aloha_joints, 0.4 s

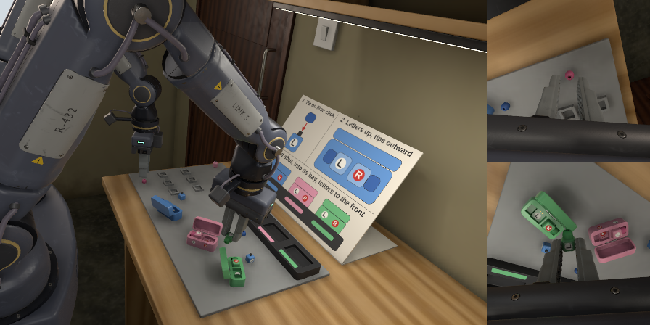R joints -5 28 -4 105 -11 48 -24, 447 -176 98, 0 18 -98, -55 82 15, 15. L joints 1 26 2 121 -34 38 4, 380 208 46, 0 -1 -100, 43 90 -1, 20. Torso joints 439. Base. Camera 131 -673 531, 49 76 -43, 87 -48 13
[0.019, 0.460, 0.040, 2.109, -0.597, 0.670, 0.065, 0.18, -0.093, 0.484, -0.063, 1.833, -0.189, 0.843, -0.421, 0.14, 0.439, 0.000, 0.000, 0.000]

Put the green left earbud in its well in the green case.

[0.041, 0.464, 0.068, 2.106, -0.619, 0.682, 0.083, 0.18, -0.079, 0.517, -0.017, 1.825, -0.442, 0.868, -0.832, 0.09, 0.439, 0.000, 0.000, 0.000]
